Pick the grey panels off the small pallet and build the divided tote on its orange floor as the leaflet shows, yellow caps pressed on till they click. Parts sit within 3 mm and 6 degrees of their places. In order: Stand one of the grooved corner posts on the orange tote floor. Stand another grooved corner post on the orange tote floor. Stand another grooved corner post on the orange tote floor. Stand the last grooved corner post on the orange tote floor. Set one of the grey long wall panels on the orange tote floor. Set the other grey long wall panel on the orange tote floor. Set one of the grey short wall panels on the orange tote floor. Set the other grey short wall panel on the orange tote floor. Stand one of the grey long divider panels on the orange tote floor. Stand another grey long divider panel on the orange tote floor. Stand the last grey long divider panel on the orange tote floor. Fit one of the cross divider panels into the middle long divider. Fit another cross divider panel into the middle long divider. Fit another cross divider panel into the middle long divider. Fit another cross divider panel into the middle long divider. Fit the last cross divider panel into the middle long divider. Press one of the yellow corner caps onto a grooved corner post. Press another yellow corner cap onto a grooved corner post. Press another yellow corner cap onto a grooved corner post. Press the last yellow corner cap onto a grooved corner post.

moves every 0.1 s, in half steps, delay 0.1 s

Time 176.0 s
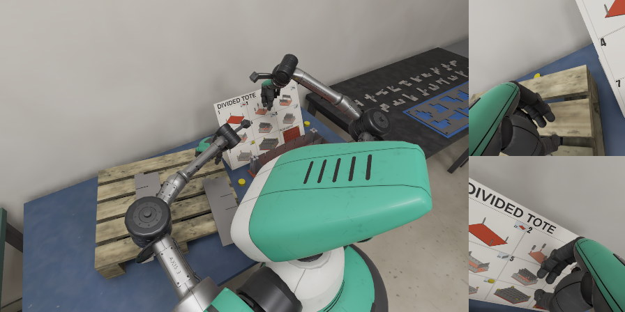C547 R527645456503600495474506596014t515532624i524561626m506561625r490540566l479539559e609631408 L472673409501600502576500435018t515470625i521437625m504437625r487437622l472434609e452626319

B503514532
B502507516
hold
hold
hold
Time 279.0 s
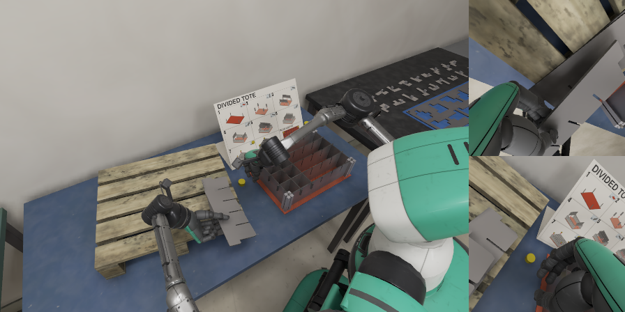C547 R517667386501600494465506593013t515532624i524561625m506561625r490540566l478539560e593618413 L489671347594522526521403509000t516461623i523447625m507449624r490457556l478458551e490635261

R601510556 L505470557489490537500
R603510557501502498500 L506472556487490536500
R604510555501502498500 L508472555487490536500t499488495
R604512555 L510474551485490535500
R603512557501502498500 L512476548485490535500
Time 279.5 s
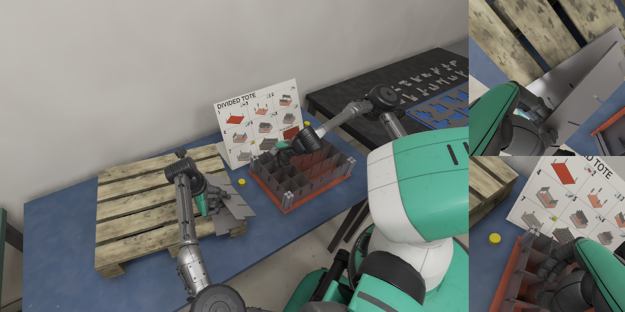C547 R543670400501600494466506594013t515532624i524561625m506561625r490540566l478539560e620621426 L490665362579554528549416523000t516461623i523446625m507449624r490457556l478458551e491625272

R601512556501504498500 L513478546482490536500
R598510554 L514480544482490536500
R569506536 L515484543483490534500
R531502515 L517486539482490533500e533460564
R503500502 L516488536482490533500e538462564
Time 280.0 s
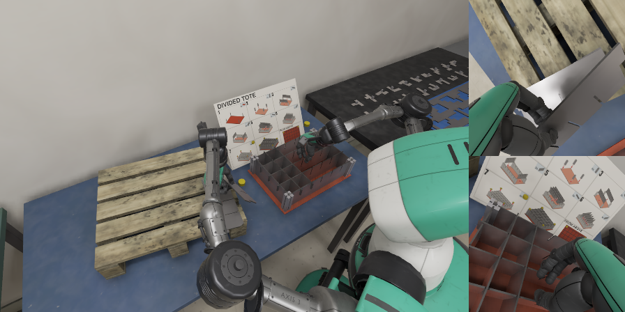C547 R565672412501600494468506594013t515532624i524561625m506561625r490540566l478539560e650630426 L493661373556579523569439540000t516461623i523447625m507449624r490457556l478458551e496615287

L517490535482490533500e541468566
L520496534480490532500t498488495e544478565
L525492534479490534500
L524496531479490534500
L525498530478490531500
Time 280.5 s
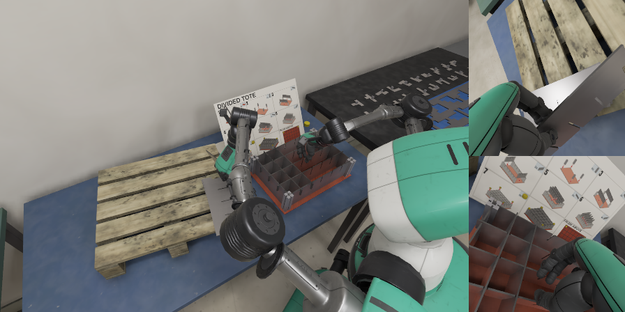C547 R565672412502600494468506594013t515532624i524561625m506561625r490540566l478539560e650630426 L497659382529595511578470555000t516461623i523447625m507449624r490457556l478458551e507607305

L523500529478490531500i499507497
L523500529478490531500e556522572
L516500520486494522500e537520548
L509500509e514512519
Li499505498m499506497
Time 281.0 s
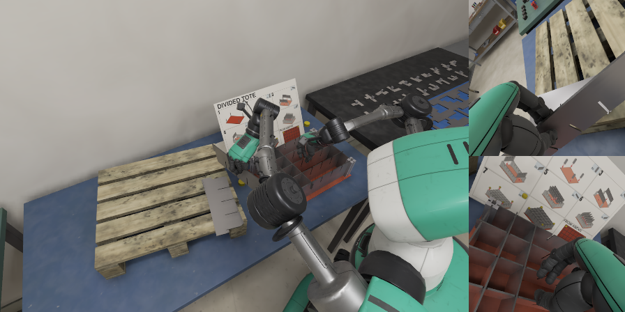C547 R565672412502600494468506594013t515532624i524561625m506561625r490540566l478539560e650630426 L501660388506600495577499564000t515462623i523448625m507449624r490457556l478458551e521610322

hold
hold
Lt499486496i499506498m499507497
R502500501
R502500501
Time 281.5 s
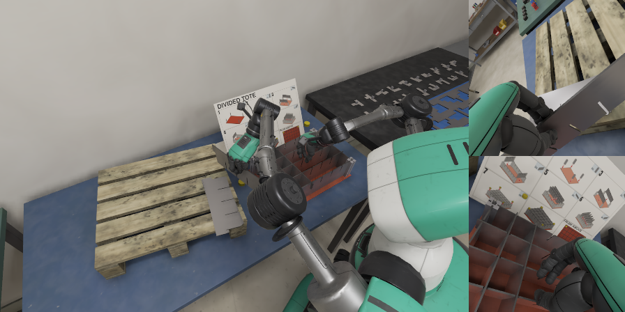C547 R565672412502600494468506594013t515532624i524561625m506561625r490540566l478539560e650630426 L501660388506600495577499564000t515461623i524447625m507449624r490457556l478458551e521610322

Lt499486495i498507498m499508496
hold
hold
hold
B498497499
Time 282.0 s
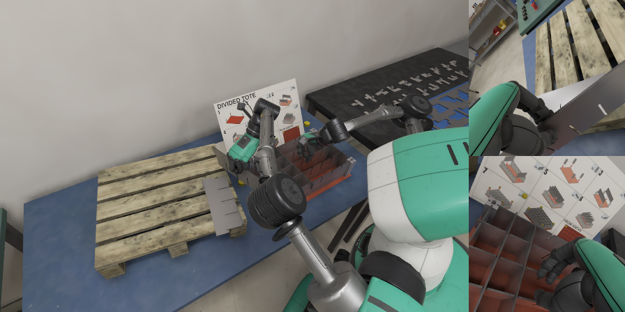C547 R565672412502600494468506594013t515532624i524561625m506561625r490540566l478539560e651630426 L501660388506600495577498564000t515461624i523448626m507449624r490457556l478458551e521610322

B495491497
R504498500 B491483495
B487476493
L508496502499500502500 B483469490
B481464488
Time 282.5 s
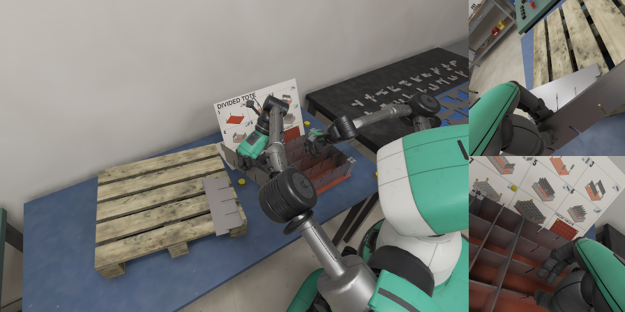C547 R575672416502600494469506595013t515532624i524561625m506561625r490540566l478539560e659630428 L510660393506600495578498562000t515461624i523448626m507449624r490457556l478458551e528610326

B478459487
B476456487
B475454486
B475455486
B475456486
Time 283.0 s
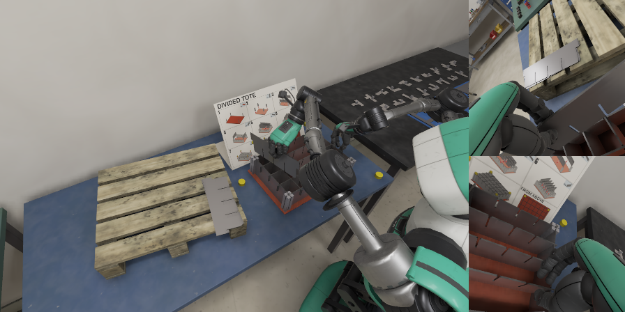C547 R604672427502600494474506596013t515532624i524561625m506561625r490540566l478539560e687630435 L538660407505600495581499559000t515461624i523448626m507449624r490457556l478458551e551610339

B477458487
B480461488
B482466489
B485473491
Lt500485494m498508495 B489480494
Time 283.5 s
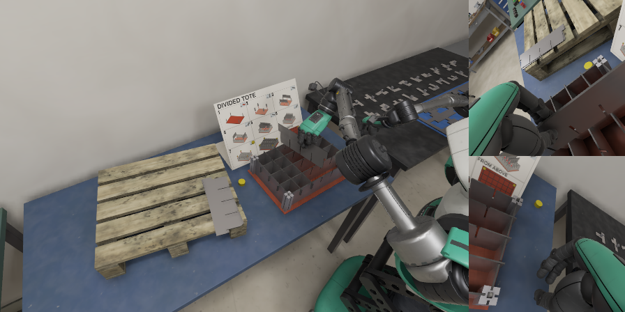C547 R631672436501600494478506597013t515532624i524561625m506561625r490540566l478539560e715630440 L564660419505600494583499555000t515461624i523448626m507449624r490457556l478458551e575610350

B494488497
hold
hold
Lm501507497
hold
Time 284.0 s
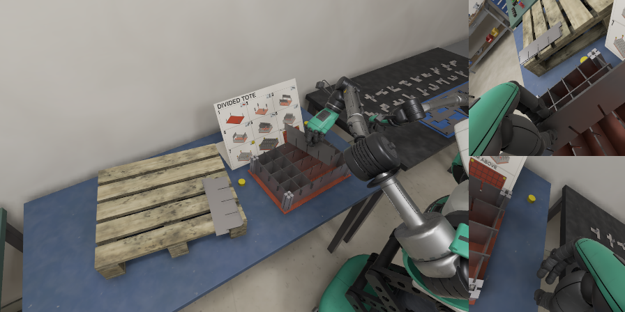C547 R636672438502600494479506598013t515532624i524561625m506561625r490540566l478539560e722630441 L569660421505600495584499554000t515461624i523448626m504449624r490457556l478458551e582610353

hold
hold
Lm499509495
hold
hold
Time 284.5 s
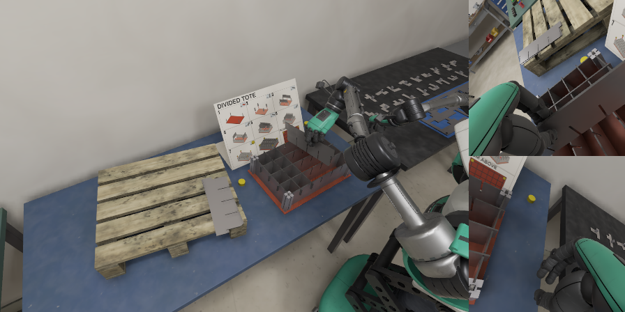C547 R636672438501600494479506598013t515532624i524561625m506561625r490540566l478539560e722630441 L569660421505600495584499554000t515461624i523448626m506449624r490457556l478458551e582610353

hold
L504516500502506508500e490506494
L505536503506512517500e481514494
L507548504509514521500e478520495
L507542504508514518500e481524501
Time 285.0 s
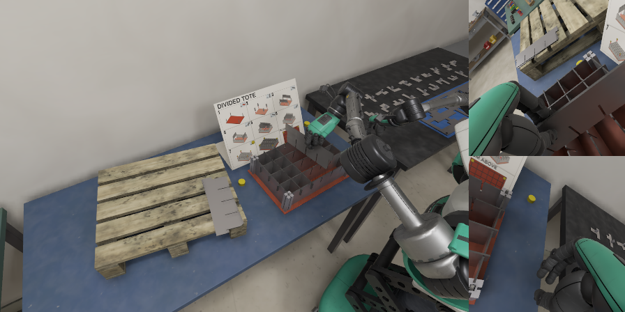C547 R636672438501600494479506598013t515532624i524561625m506561625r490540566l478539560e722630441 L569665421497600497587504550000t515461624i523448626m505449624r490457556l478458551e580611353

L503526502505508512500
hold
L501498498
hold
hold
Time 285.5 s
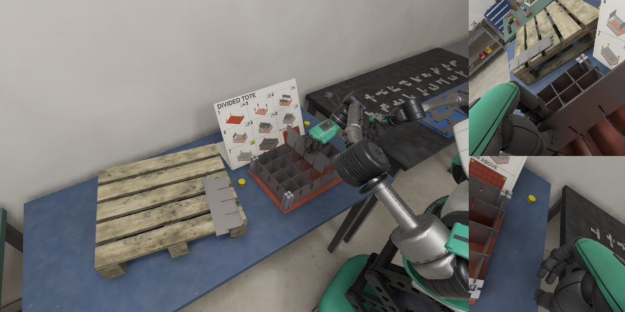C547 R636672438501600494479506598013t515532624i524561625m506561625r490540566l478539560e722631442 L569670422490599500588509546000t515461624i523448626m505449624r490457556l478458551e577615353

L500506500
L500512500499500502500e494516503
L500518500e493524505
L500516500e491520500
L501510498
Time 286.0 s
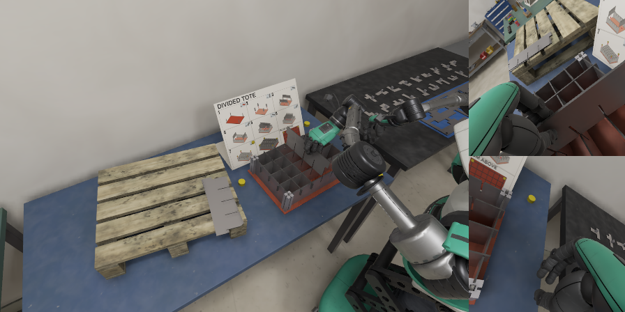C547 R636672438501600494479506598013t515532624i524561625m506561625r490540566l478539560e722631441 L569673422489599499588510546000t515461624i523448626m505449624r490457556l478458551e576617353

L501502498
hold
hold
L500518500e494520503
L500538500e489534503
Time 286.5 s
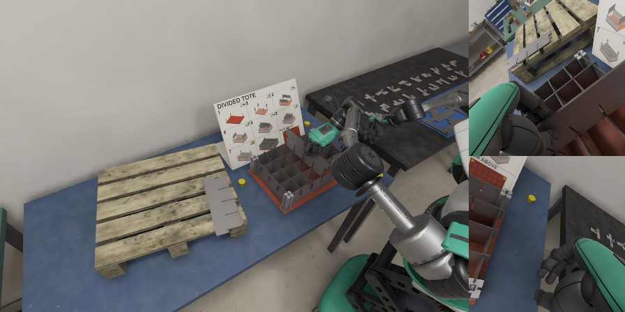C547 R636672438501600494479506598013t515532624i524561625m506561625r490540566l478539560e722631441 L569674422489599499588510546000t515461624i523448626m505449624r490457556l478458551e576619353

L498546499e489536503
L500536500502500501500e490532501
L501528498
L501520498
L500508500
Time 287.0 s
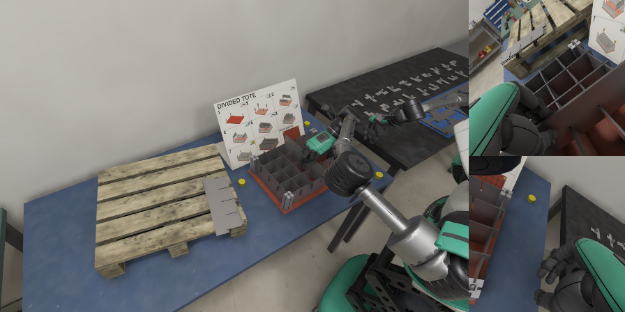C547 R636672438501600494479506598013t515532624i524561625m506561625r490540566l478539560e722631442 L569684421488599499588511546000t515461624i523448626m505449624r490457556l478458551e573627354

hold
hold
hold
L500506500
L501518498
L501534498
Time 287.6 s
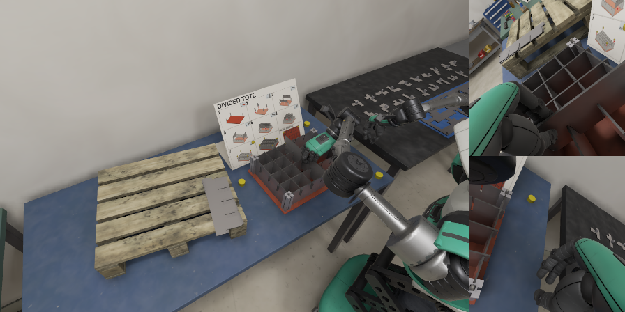C547 R636672438501600494479506598013t515532624i524561625m506561625r490540566l478539560e722631441 L569686422488599499588511546000t515461624i523448626m505449624r490457556l478458551e573628354

L500542500
L500538500
L500524500
L501510498
hold
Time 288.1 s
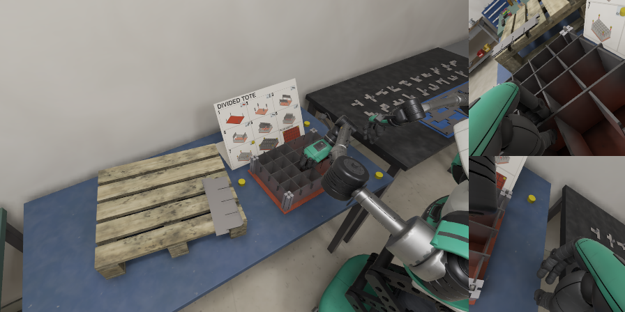C547 R636672438502600494479506598013t515532624i524561625m506561625r490540566l478539560e722631441 L569695421488599499588511546000t515461624i523448626m505449624r490457556l478458551e573633355

L500500500
hold
L500500500t500488496i499505498m500506497
Lt500496499i500502499m500502499
Lt500501500i500499500m500499500
Lt500501500i500499500m500499500
Lt500502500i500498500m500498500
Lt500502500i500498500m500498500
L500500500t500503500i500497500m500497500
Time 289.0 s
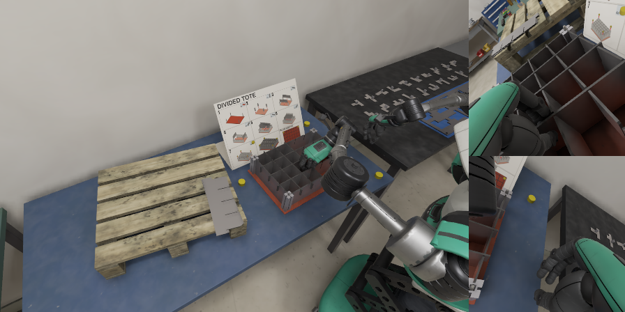C547 R636672438501600494479506598013t515532624i524561625m506561625r490540566l478539560e722631441 L569695421488599499588511546003t515464624i524445626m506447624r490457556l478458551e573633355

Lt500502500i500495500m500496500r500502502l500501502
Lt501500500m500496501r500501504l500501503
Lm501497501r500503504l501502506
L500492500t500502501i500497500m501495501r500501505l500500504
L500456500t500504500i500497499m500495500r500500504l500500502
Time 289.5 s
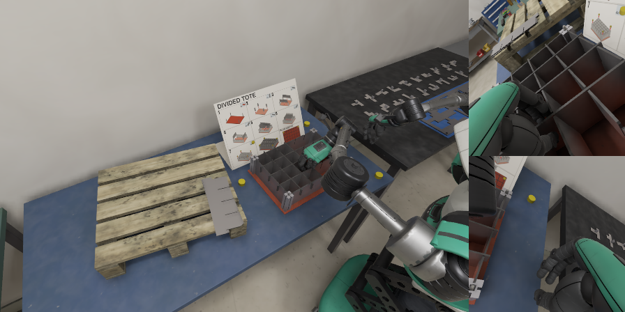C547 R636672438501600494479506598013t515532624i524561625m506561625r490540566l478539560e722631441 L569695421488599499588511546010t515466624i524440626m506442625r490460560l479460555e573633355

L500418500i500497500m500496500r500500504l500500502e502454492
L501396498t500502500r500500502e508436490
L501402498r500500502e511442492
L501436498l500500501
L500476500
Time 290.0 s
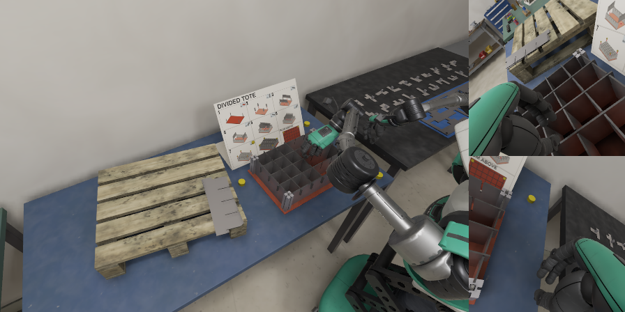C547 R636672438501600494479506598013t515532624i524561625m506561625r490540566l478539560e722630441 L569674421488599500588510546018t515470624i524437626m506437625r490460565l478460558e574622353

Lr500500501l501500501
hold
hold
Ll500501501 B503506502
B509516505
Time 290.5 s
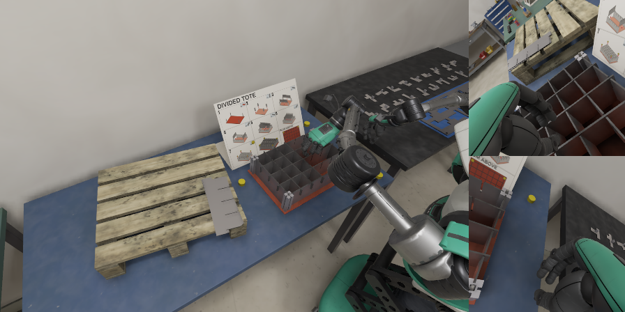C547 R636672438501600494479506598013t515532624i524561625m506561625r490540566l478539560e722630441 L569673421489599499588510546018t515470624i524437626m506437625r490460566l479460559e574621353

B516529508
B521539512
B526548515
B529554517
B530557517
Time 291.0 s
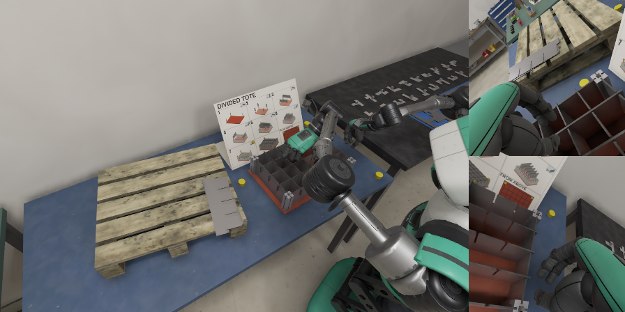C547 R611672430502600494475506597013t515532624i524561625m506561625r490540566l478539560e701630438 L545673412488599499586511550018t515470624i524437626m506437625r490460566l479461560e556621345

B530557517
B529555517
B527551516
B523543513
B518532510
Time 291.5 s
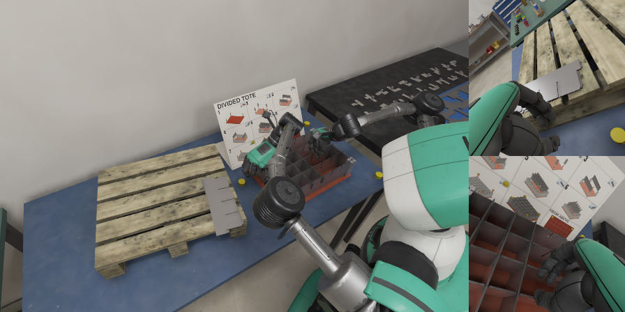C547 R574672417502600494469506595013t515532624i524561625m506561625r490540566l478539560e663630430 L509673394489599498583510555018t515470624i524437626m506437625r490460566l479461560e525621329

B511520506
hold
hold
hold
hold
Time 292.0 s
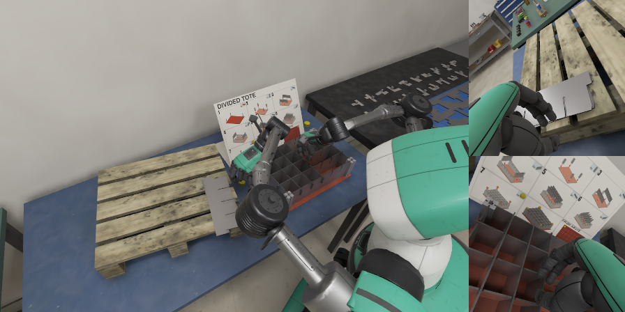C547 R566672414502600494468506595013t515532624i524561625m506561625r490540566l478539560e651630427 L502673390489599498582510556018t515470624i524437626m506437625r490460566l479461560e514621323

hold
L486500476506504485500t500503500i500497500m500497500e474480465
L477498455511506472500t500504500i500496500m500495500e452464430
Re500494500 L470494442513506464500t500504500m500496500e445464410
L471496441514508462500e446484411
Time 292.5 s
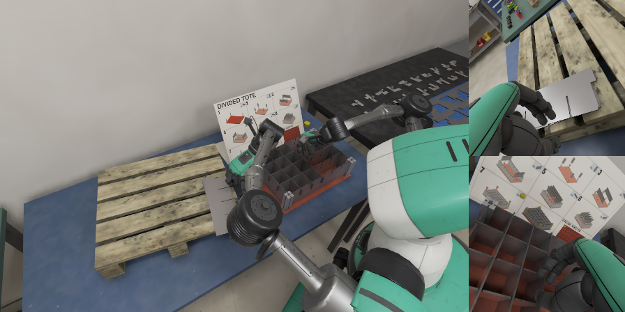C547 R566672414502600494468506595013t515532624i524561625m506561625r490540566l478539560e651630427 L499673385501600503584497554025t515473624i524434626m506433625r490460566l479461560e509617316

L470498442512508461500
R491500500 L468498446512508461500
R456496489 L468496446514508462500
R417496477 L470498442513508464500
R394494469 L470498442513506464500
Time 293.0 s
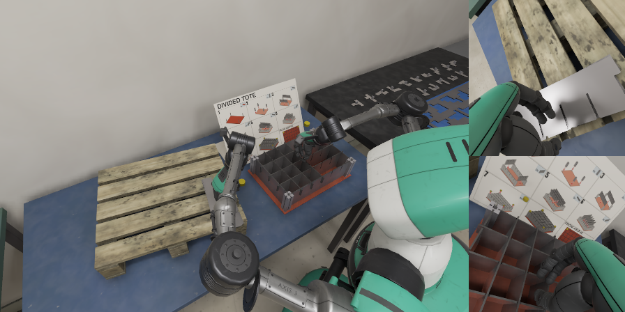C547 R560672412502600494468506595013t515532624i524561625m506561625r490540566l478539560e647629428 L493673371535593515581462545027t515474624i524433626m506432625r490460566l479461560e496618293

R391496469 L468500446512506461500
R393496470e385476484 L470502447512508461500e485526432
R393496470 L471500445513508464500e490522435
R393494470 L472500443513508464500
R391494469 L471500445513508464500
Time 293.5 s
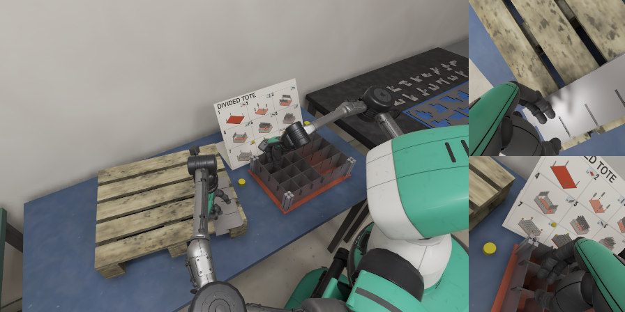C547 R532671405503600494468507595013t515532624i524561625m506561625r490540566l478539560e617623427 L487672357564574522566433533027t515474624i524433626m506432625r490460566l479461560e491625274

R390494471 L471502445513508464500
R391496469 L473502446513508464500
R393496470 L473502446514506462500
R393494470 L475500450512506466500
R394496473 L483500468508504477500
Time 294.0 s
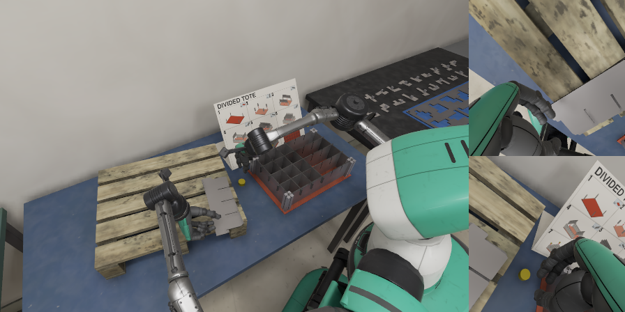C547 R504670397503600494468507595013t515532624i524561625m506561625r490540566l478539560e591622415 L480672343585546525542412520027t515474624i524433626m506432625r490460566l479461560e490633262

R400500474 L495500488
R419512480
R442524486501498503500
R465540492
R483546497
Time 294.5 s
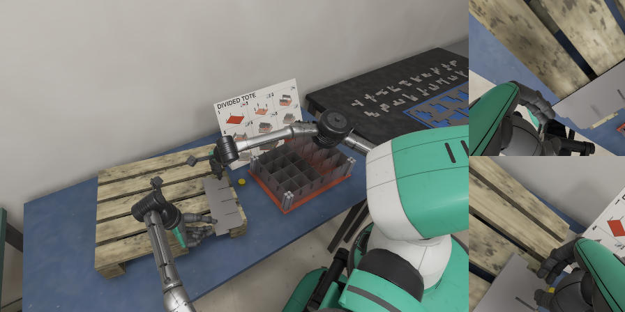C547 R483673392503600494467507594013t515532624i524561625m506561625r490540566l478539560e573625397 L479672340588540525536408517027t515474624i524433626m506432625r490460566l479461560e490635260

R495532502
hold
hold
hold
R498510512500504500500 L500504484505504487500
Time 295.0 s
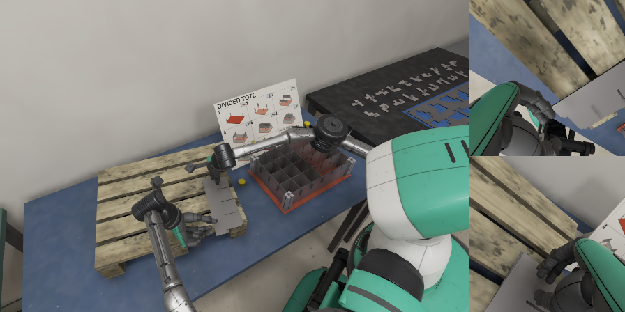C547 R482679392502600494467506594013t515532624i524561625m506561625r490540566l478539560e571628396 L479672340588540525537409517027t515474624i524433626m506432625r490460566l479461560e490635260

R495520525500506500500 L497512469510506474500
R495526529500508500500 L496518461513508468500
R496524528500506500500 L497520464513508468500
R499518518500504500500 L500522470512508470500
R502510505 L504528477510506474500e498518503
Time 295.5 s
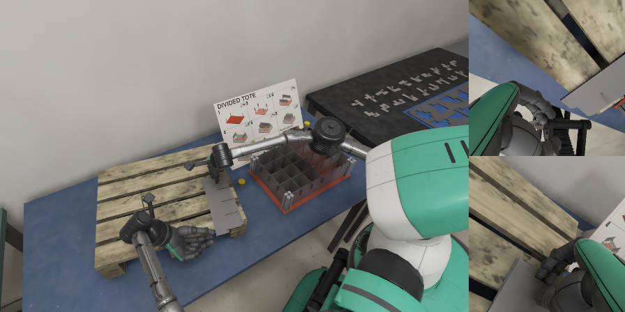C547 R481684398502600494472507596013t515532624i524561625m506561625r490540566l478539560e571631396 L479675332596517522516401507027t515474624i524433626m506432625r490460566l479461560e490640258

R505506491 L505534487507506479500
R507506479 L506542494505504482500
R512504466 L510554508504502489500
R515504453500496500500 L511560517503500495500
R516504447500494500500t499496501 L509540516
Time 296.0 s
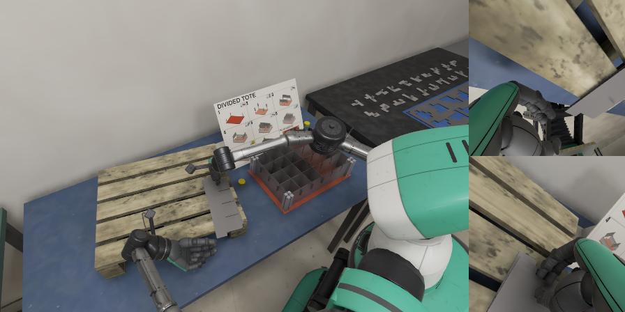C547 R483684393502600494472506596011t516535624i524561625m506561625r490540566l478539560e571631396 L481685331598500519500400501027t515474624i524433626m506432625r490460566l479461560e490646260

R517504445499494497500 L503516506500500500500
R519504444499494497500t499495501
R519504442498494499500m500501500
R518504443500494500500t499494501
R518506443500494500500 L500498500
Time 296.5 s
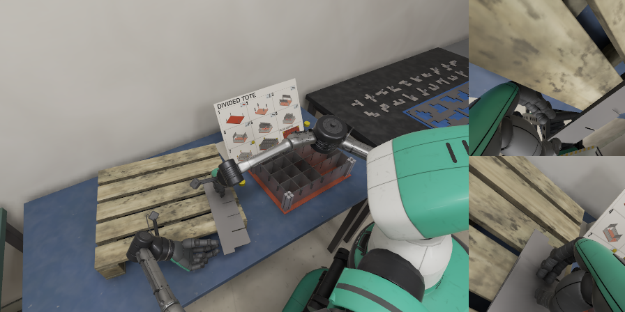C547 R487684380502600494468507594012t515534624i524561625m506561625r490540566l478539560e571630396 L481689332598500519500400500027t515474624i524433626m506432625r490460566l479461560e490648262

R519506444499494497500e493508492
R518506446499494497500t499495501m500499500e492520493
R513506464t500497501m500499500e497520498
R505506482t501504499i499498499m500498499r500500499l501500499
Rt501509498i499496499m500496499r500500497l501500497
